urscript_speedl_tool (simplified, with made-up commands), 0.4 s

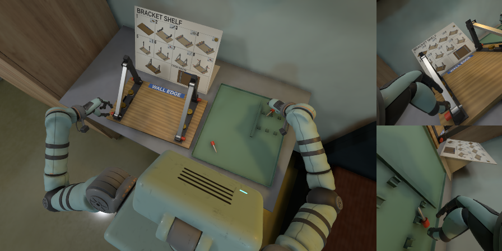R 352 789 399, 34 90 29, -65 0 76, 16, tips 12 20 104, 13 59 105, 6 36 62. L -386 725 375, 33 94 13, -37 25 -89, 13, tips 13 -22 104, 13 -57 106, 6 -37 62. Base. Camera 833, -5 92 38, 100 5 0

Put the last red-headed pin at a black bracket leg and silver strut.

right: speedl(in_tool([0.019, 0.001, 0.057, 0.00, 0.02, -0.01]), a=5)
right: rq_move(203)
right: set_thumb([0.000, 0.000, 0.000])
right: set_index([0.000, 0.000, 0.000])
right: set_middle([0.000, 0.000, 0.000])
left: speedl(in_tool([0.000, 0.000, 0.000, 0.00, 0.00, 0.00]), a=5)
left: rq_move(216)
left: set_thumb([0.000, 0.000, 0.000])
left: set_index([0.000, 0.000, 0.000])
left: set_middle([0.000, 0.000, 0.000])
set_base([0.000, 0.000, 0.000])
